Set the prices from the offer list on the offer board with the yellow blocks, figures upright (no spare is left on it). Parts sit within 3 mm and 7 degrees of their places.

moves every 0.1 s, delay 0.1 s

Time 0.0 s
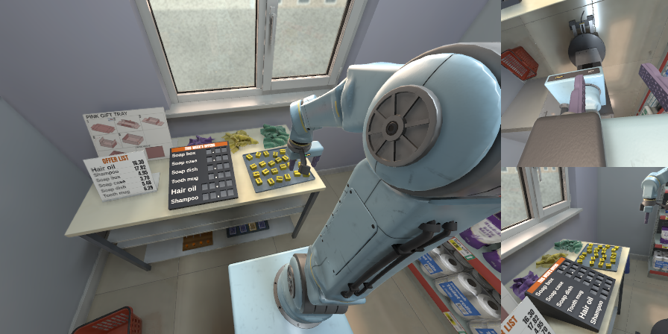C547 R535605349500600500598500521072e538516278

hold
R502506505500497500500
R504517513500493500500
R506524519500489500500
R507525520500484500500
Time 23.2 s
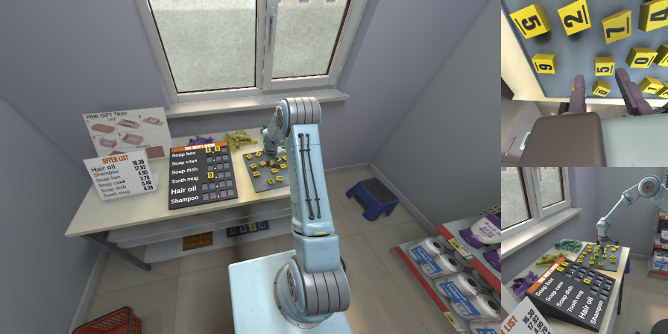C547 R526667410499600501590501543041e531558353

R506516498498510500500
R500510500499506500500
hold
hold
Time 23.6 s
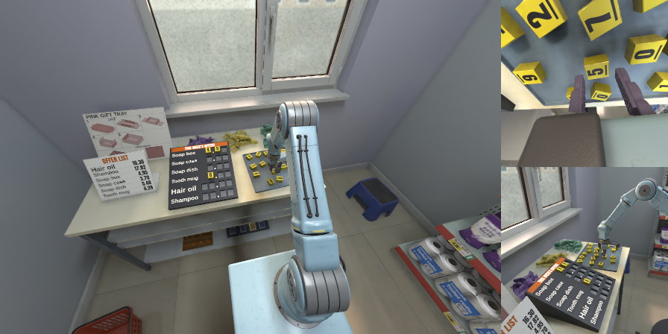C547 R528672409499600499594501534041e531561355

hold
R500506500
R500512500
R500513500
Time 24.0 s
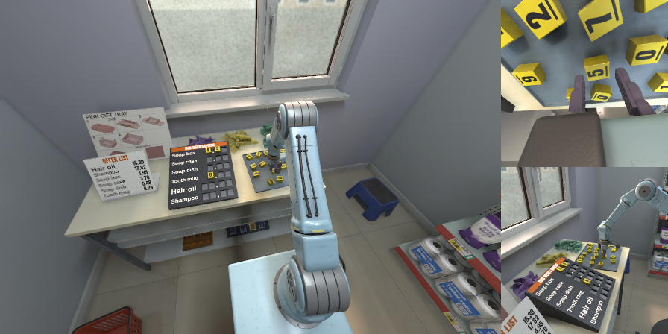C547 R527674409499600499594501534041e531562356

R500509500500499500460
R500504500
R500502500
hold
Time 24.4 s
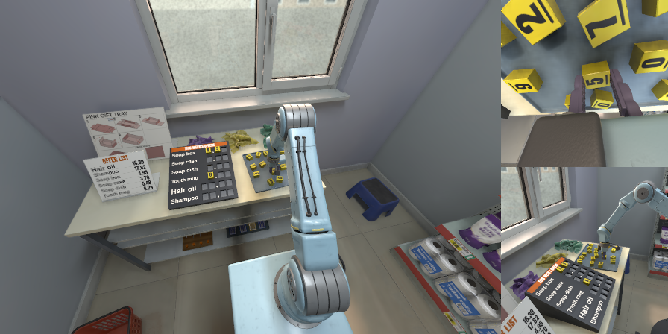C547 R528676409499600500594501535033e531564357

hold
R499501500
hold
hold
hold
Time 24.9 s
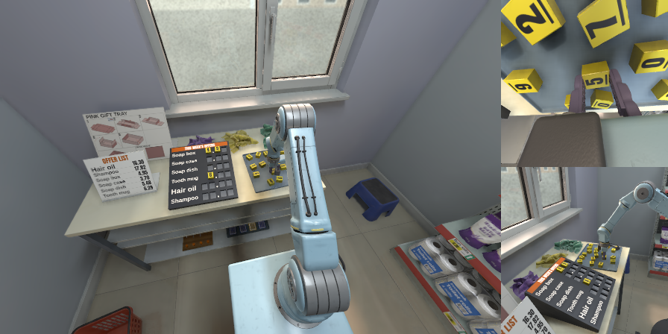C547 R527676409499600499594501535032e531564357

R500488500501504500500
R498475501502509500500
R490471504502514501500
R481478508502517501500
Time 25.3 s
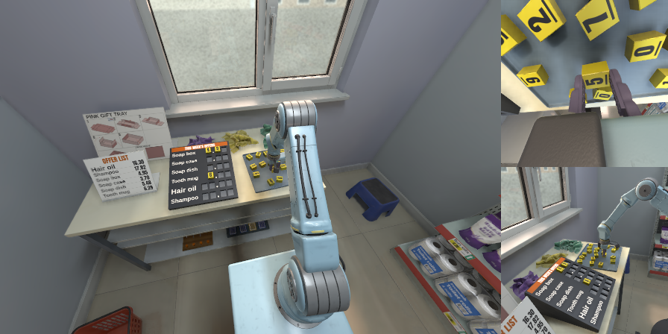C547 R526668410499600502597501523032e529559353

R474484511502519501500
R472486512503519501500
R471487512503519502500
R471488512503518502500
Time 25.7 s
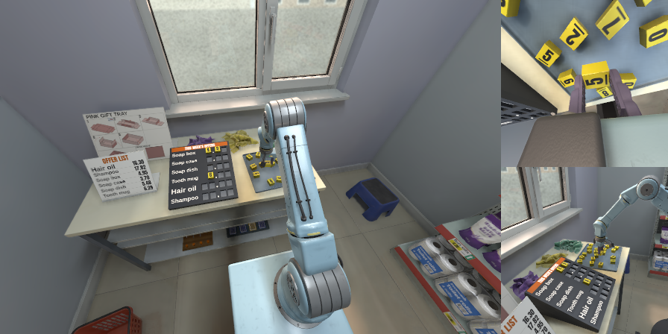C547 R514662415498600506600502495032e519558351

R471490512502518502500
R471490512502519502500
R471490512503519503500
R471490512503518503500
